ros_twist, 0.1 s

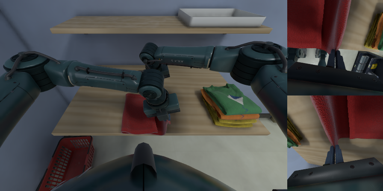R 561 -88 884, 23 -32 -92, -1 94 -33, 4. L 361 -91 885, 14 -34 -93, -2 -94 34, 4. Base. Head 0 45. Camera 111 0 1260, 71 0 -71, 0 -100 0

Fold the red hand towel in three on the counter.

right_twist: {linear: {x: 0.002, y: 0.052, z: -0.022}, angular: {x: -0.21, y: 0.00, z: 0.00}}
right_gripper: {position: 0.000}
left_twist: {linear: {x: 0.006, y: 0.043, z: -0.018}, angular: {x: -0.17, y: 0.04, z: 0.00}}
left_gripper: {position: 0.000}
cmd_vel: {linear: {x: 0.000, y: 0.000}, angular: {z: 0.00}}
head: {pan: 0.00, tilt: 0.00}
